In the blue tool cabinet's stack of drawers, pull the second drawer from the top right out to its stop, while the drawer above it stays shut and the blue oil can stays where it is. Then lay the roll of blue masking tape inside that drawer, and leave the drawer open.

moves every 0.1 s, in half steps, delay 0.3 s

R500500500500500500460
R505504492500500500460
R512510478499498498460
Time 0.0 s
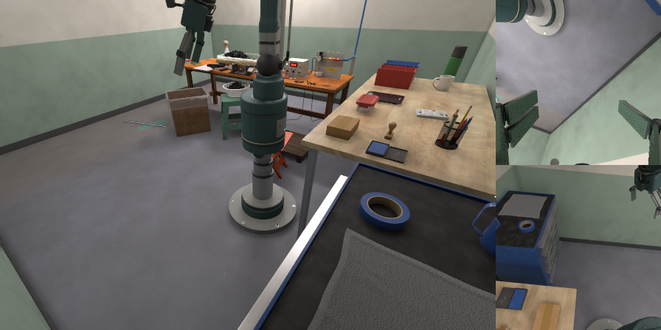C534 R443543476460591509494507400164e530423609

R522522460494502494500
R532534445487510487500
R537542435482518478460
R539546434477526474460
R539550434475530471460
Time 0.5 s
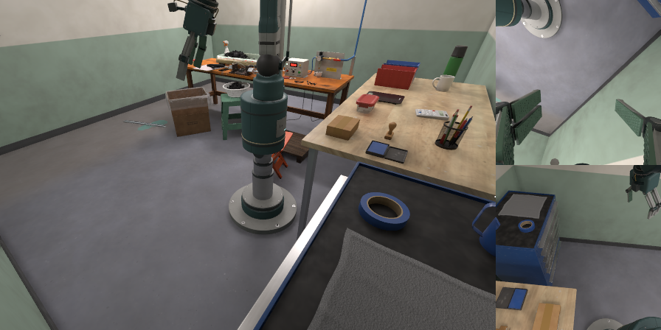C534 R448548468463593506491503400134e528423603

R538550436476532468465
R535552438477532467500
R535552438479532466500
R536554440479534466500
R534554441482534467500
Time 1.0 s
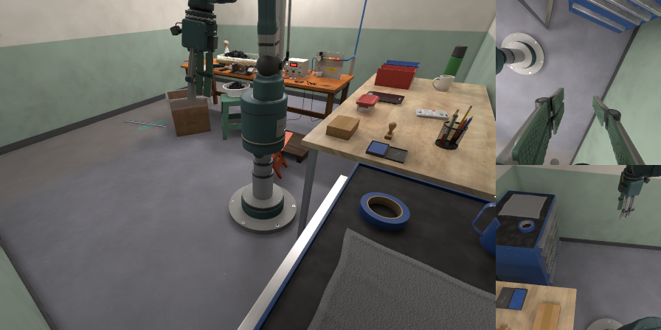C534 R457561452485599496465491407066e524423592

R534554444483532466500
R534556441483532466500
R535556443485532465500
R534556444487532463500
R532556445489532462500
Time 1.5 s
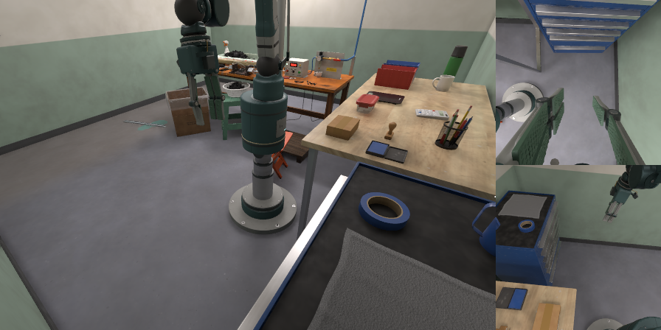C534 R467576435511598481435492425066e517426578

R535556446490532461500
R534558444492530460500
R535558446492528460500
R535560446494528459500
R535558446495526458500
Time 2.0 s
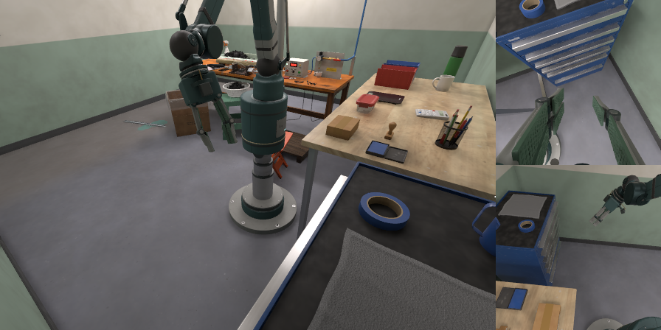C534 R478594418536586463414514451066e505433556

R534558444497524457500
R535558446499522456500
R535560446501522457500
R535558446501520457500
R537558446502516454500
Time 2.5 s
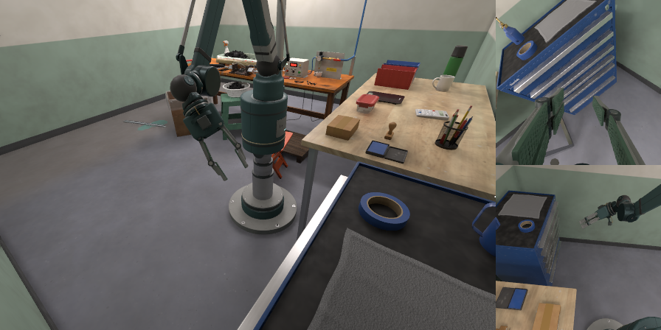C534 R488610403554566449416546471066e492447533

R537558446504514453500
R537558446505512455500
R538554448505510455500
R540554447507508454500
R542554446509506454500
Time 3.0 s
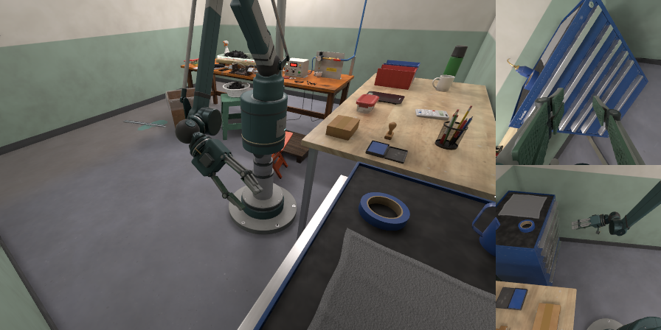C534 R499627388568541440440578485066e482471507

R544552445509504454500
R546548446508502453500
R551546442510500456500
R563542438509496461500
R568532439506494472500
